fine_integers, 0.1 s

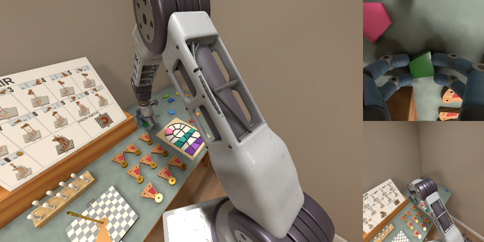R 842 265 804, -6 7 -100, -76 -65 0, 31, tips 18 -28 130, 18 19 130, -18 24 131, -18 -25 132. Base. Head -12 44. Camera 313 173 1322, 70 -15 -70, -21 -98 0
84210,26543,80394,-28178,12883,1336,3069,1843,-2762,13012,1842,1907,12994,-1842,2410,13144,-1842,-2518,13182,0,0,0,-2090,7694

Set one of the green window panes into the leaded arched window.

84813,24563,80392,-28176,12898,1337,2834,1843,-2693,12986,1842,1733,12941,-1842,1765,12968,-1842,-1787,12961,-8,6,0,-2073,7694
